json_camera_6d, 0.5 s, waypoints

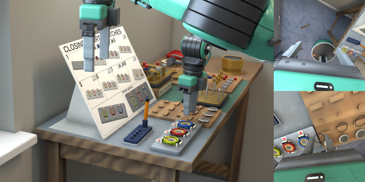R 171 60 1467, -4 95 30, 55 -23 80, 34. L -86 -69 983, -4 95 30, 19 -29 94, 110. Base. Camera 545, 4 -95 -30
{"right": {"position": [0.171, 0.060, 1.467], "rotation": [-0.836, -0.201, 0.511, 0.547, -0.229, 0.805], "gripper": 0.034}, "left": {"position": [-0.086, -0.069, 0.983], "rotation": [-0.981, -0.094, 0.167, 0.188, -0.288, 0.939], "gripper": 0.110}, "base": [0.000, 0.000, 0.000]}

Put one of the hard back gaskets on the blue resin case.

{"right": {"position": [0.152, 0.079, 1.413], "rotation": [-0.836, -0.200, 0.511, 0.547, -0.231, 0.805], "gripper": 0.032}, "left": {"position": [-0.087, -0.068, 0.981], "rotation": [-0.981, -0.095, 0.167, 0.187, -0.289, 0.939], "gripper": 0.110}, "base": [0.000, 0.000, 0.000]}
